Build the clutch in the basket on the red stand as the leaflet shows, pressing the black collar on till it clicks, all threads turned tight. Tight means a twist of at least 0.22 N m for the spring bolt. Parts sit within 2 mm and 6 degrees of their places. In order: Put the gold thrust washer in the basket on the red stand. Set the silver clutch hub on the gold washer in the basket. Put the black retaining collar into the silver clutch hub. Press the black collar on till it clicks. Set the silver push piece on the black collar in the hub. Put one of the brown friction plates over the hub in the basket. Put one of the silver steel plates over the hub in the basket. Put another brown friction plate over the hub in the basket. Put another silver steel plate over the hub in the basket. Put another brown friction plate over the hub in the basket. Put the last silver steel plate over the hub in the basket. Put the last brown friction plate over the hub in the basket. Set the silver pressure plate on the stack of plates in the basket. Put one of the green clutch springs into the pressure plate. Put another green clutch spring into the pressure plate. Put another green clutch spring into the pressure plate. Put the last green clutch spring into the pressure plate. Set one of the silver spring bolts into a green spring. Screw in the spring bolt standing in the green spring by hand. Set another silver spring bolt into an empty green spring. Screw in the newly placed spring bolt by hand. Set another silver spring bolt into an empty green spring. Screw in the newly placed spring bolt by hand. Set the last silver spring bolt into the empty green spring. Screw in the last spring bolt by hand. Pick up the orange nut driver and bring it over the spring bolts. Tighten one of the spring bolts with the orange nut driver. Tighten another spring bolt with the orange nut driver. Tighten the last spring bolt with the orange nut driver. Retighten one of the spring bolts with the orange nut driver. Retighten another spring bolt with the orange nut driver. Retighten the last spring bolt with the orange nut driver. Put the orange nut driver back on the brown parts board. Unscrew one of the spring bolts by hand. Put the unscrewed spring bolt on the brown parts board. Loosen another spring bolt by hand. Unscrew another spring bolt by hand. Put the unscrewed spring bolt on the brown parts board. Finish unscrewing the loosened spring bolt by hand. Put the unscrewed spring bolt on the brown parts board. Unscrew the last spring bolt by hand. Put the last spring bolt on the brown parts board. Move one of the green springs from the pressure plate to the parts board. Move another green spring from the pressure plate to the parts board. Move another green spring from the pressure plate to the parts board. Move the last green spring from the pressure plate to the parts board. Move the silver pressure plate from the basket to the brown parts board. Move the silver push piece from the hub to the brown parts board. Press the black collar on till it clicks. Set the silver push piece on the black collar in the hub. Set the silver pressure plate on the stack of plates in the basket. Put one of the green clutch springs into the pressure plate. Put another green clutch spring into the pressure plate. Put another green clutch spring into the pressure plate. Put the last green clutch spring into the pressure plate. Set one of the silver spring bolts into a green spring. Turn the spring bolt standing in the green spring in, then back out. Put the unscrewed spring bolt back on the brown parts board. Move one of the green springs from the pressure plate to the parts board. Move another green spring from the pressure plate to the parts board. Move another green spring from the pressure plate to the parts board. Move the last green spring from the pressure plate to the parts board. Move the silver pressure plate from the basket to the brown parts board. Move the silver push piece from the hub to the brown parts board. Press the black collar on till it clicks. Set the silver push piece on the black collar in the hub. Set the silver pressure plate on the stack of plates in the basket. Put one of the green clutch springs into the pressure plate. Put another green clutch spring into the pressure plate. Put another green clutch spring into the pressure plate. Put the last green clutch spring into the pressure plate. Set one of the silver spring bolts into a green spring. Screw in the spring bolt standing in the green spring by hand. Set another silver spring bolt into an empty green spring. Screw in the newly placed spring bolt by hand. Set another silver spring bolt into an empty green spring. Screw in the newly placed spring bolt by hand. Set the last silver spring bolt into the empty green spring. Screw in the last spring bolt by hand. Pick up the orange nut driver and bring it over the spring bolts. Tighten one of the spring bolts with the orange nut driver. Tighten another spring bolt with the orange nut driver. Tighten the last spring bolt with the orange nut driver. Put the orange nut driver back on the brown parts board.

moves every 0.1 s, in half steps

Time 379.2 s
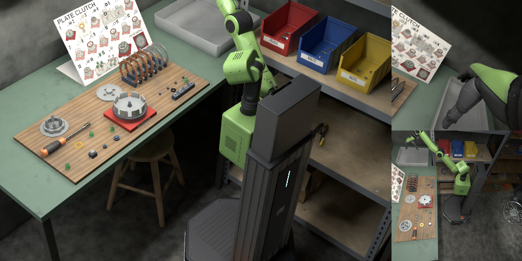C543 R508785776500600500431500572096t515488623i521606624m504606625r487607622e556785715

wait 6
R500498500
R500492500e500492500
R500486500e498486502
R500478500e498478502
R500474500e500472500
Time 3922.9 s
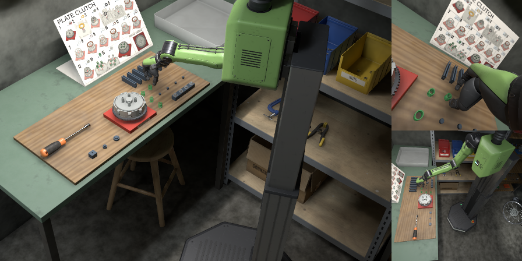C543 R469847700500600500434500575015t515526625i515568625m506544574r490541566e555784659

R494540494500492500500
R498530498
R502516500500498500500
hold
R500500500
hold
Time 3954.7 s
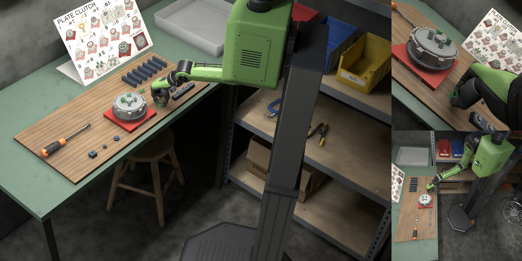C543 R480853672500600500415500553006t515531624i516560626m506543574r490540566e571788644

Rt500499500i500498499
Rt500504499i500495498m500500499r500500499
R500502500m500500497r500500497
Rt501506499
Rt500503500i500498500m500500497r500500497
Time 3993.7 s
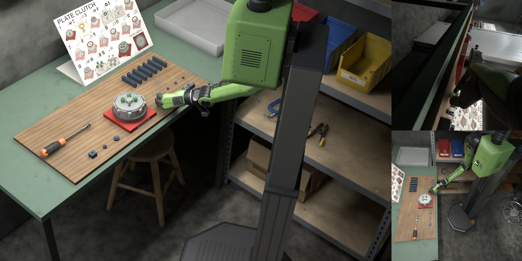C543 R479853677446543573418493443005t516530625i516557626m506544568r490542560e579787639

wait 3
Rt500503499i500497499
Rt500501500i500499500
Rt500498500i500501500
Rt500497500i500503500
Rt500496500i499504500
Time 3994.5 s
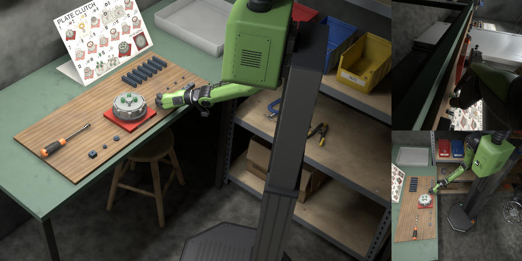C543 R479853677446543573418493443009t516528625i516559626m506544568r490542560e579787639

Rt500493500i499510500m500500502r500500501
Rt499496499r500499503
Rt500499499i500506499m500500502r500499504
Rm500500502r500499504
Rt500501500m500500502
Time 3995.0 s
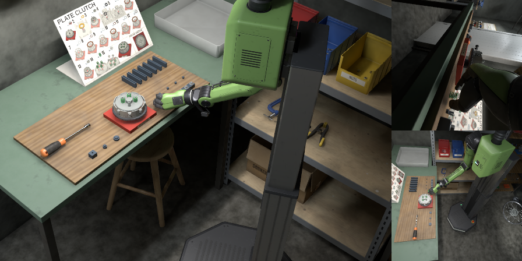C543 R479853677446543573418493443017t516524624i515568625m507544571r490540565e579787639

Rm500500502r500500502
Rm500500502
hold
Rm500500502
hold
Rm500499501
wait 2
R500496500
R500488500
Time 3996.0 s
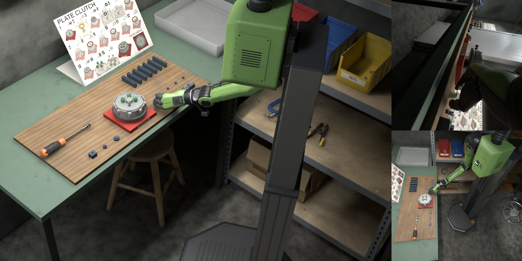C543 R479853677446543572418493443016t515524624i515569625m507543574r490540566e579787639

R500480500
R500474500
R500472500500498500500
R500472500
R500478500
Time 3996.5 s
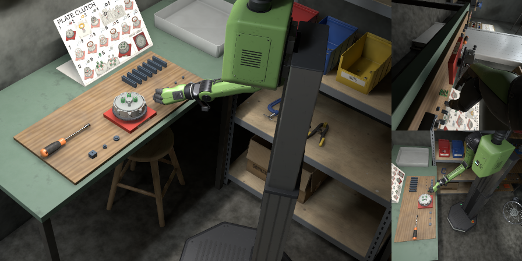C543 R479846677445543572419493442016t515524624i515569625m507543574r490540566e583786640

hold
hold
hold
R498500502496502500500t500503500i500498500
R496500504490504499500t500506499i501495499m500500497r500500497
R494498506482508497500t500503500i500498500m499500500r499500500
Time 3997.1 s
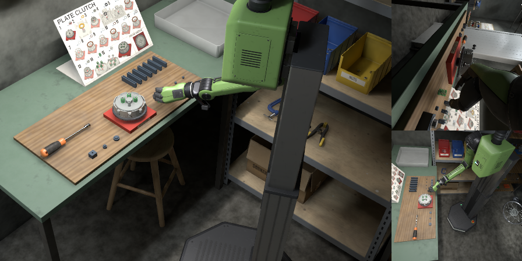C543 R479846677446546571418492443013t516527624i515567625m507543573r490540565e584786641

R492498508476512495500t499499500i499501500r500500501
R492496508472516494500
R493496510468518494500
R493494510468520494500t500499500
R493494510468520496500
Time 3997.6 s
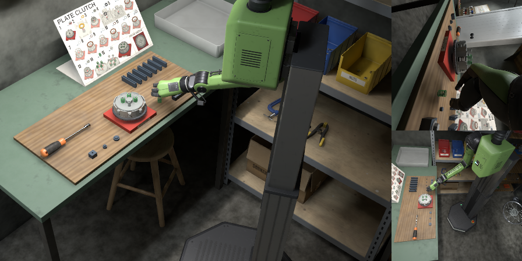C543 R478846680458565563411483458014t515526624i515568625m506543574r490540566e583785644

R494494508470520496500
R496496508470522496500
R496494508470524494500
R496494508472524496500
R496492508474524495500
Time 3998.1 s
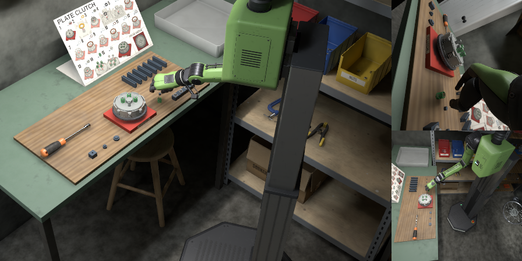C543 R477845681473582550404479483015t515526624i515568625m506543574r490540566e580785647

R498494506474526495500
R498492506474526495500
R500494504474528495500
R500494504474528497500
R502494504476528497500
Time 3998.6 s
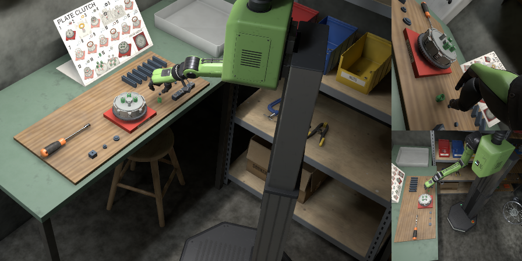C543 R478844682486593534402481511015t515526624i515568625m506543574r490540566e578785649

R502494504478528497500
R502494502478530495500
R502494500478530495500
R504492500478532497500
R504494500478532497500
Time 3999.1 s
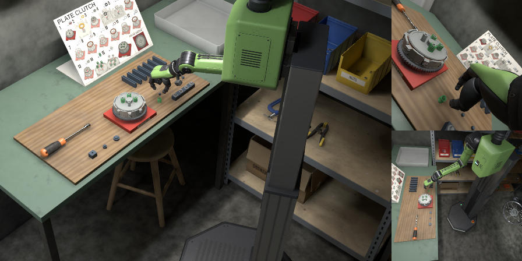C543 R479843682496599516409489539015t515526624i515568625m506543574r490540566e575785651

R504494500480530497500
R504494498482528497500
R504494496484526497500
R502496498488522499500
R502498498492514498500
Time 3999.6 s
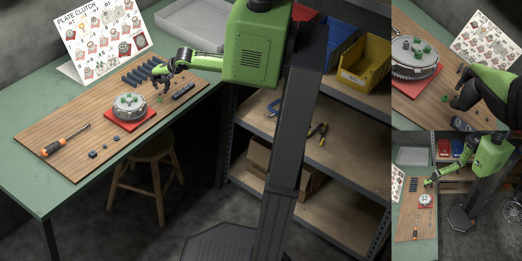C543 R480841680500600501421499561015t515526624i515568625m506543574r490540566e572786651

hold
hold
R500500500500500500500
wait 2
R498510498500498500500
R496522498500496500500
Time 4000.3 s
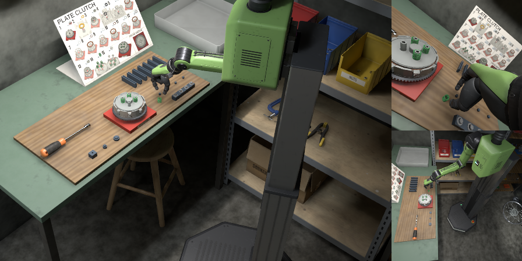C543 R480843680500600500422500563015t515526624i515568625m506543574r490540566e572786651

R494532496500494500500
R494534494500494500500
R494532494500494500500
R496530496
R500524498500498500500
